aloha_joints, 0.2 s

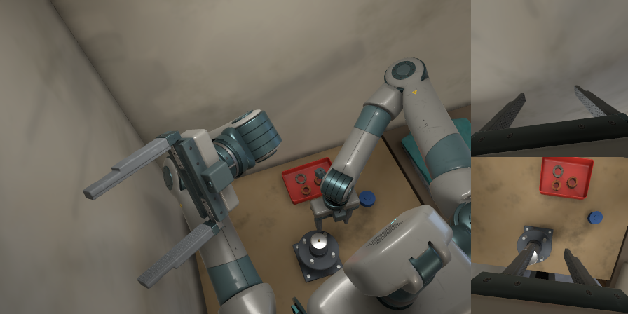R joints 89 27 -113 142 -109 76 -49, 348 -101 203, 0 0 -100, -22 -98 0, 76. L joints 91 0 -26 125 -111 -83 -166, 238 324 946, -36 88 30, -60 3 -80, 128. Torso joints 852. Camera -9 212 1379, 53 -12 -84, -45 -88 -16
[1.596, -0.006, -0.446, 2.175, -1.936, -1.444, -2.894, 1.00, 1.562, 0.464, -1.964, 2.478, -1.900, 1.334, -0.864, 0.60, 0.852]

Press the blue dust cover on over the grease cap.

[1.599, -0.007, -0.444, 2.173, -1.934, -1.444, -2.894, 1.00, 1.561, 0.641, -2.048, 2.463, -1.968, 1.282, -1.036, 0.60, 0.851]
